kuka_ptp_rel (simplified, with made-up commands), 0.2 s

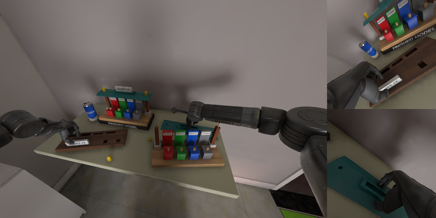R joints 100 29 -108 88 57 -67 83, 608 -138 25, 0 0 -100, 97 -23 0, 44, tips 15 17 125, 24 77 126, 6 76 126, -10 40 66, -21 39 59. L joints 120 86 -118 108 69 -56 37, 465 457 68, 0 0 -100, -99 -14 0, 18, tips 15 -24 124, 15 -70 125, 7 -43 74, -10 -40 66, -21 -40 59. Torso joints 255. Base. Camera 120 4 501, 81 2 -58, 3 -100 0

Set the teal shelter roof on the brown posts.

R: PTP_REL {A1 -0.04, A2 -0.01, A3 0.01, A4 -0.05, A5 -0.01, A6 0.02, A7 -0.03}
R: GRIP(25.2)
R: SET_thumb({thumb_x 0.0, thumb_y 6.4, thumb_z 0.0})
R: SET_index({index_x 0.0, index_y -8.1, index_z 0.0})
R: SET_middle({middle_x 0.0, middle_y -7.5, middle_z 0.1})
L: GRIP(18.0)
